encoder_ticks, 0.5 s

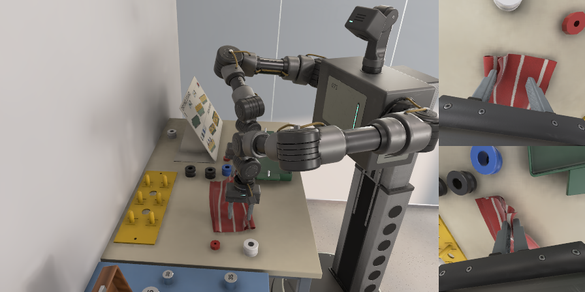R joints 101 14 -117 118 -69 -13 -59, 465 -135 76, 20 -6 -98, -93 30 -21, 7. L joints 94 8 -113 95 -65 -2 70, 513 68 44, 7 -3 -100, 96 -29 8, 54. Torso joints 771. Base. Camera 829 931 838, -24 -84 -49, -96 27 0
3191,2204,716,3396,1258,1902,1373,7,3116,2143,757,3133,1308,2023,2844,54,771,0,0,2048

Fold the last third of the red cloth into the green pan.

3191,2203,716,3395,1258,1902,1373,5,3120,2144,760,3137,1300,2034,2847,54,771,0,0,2048
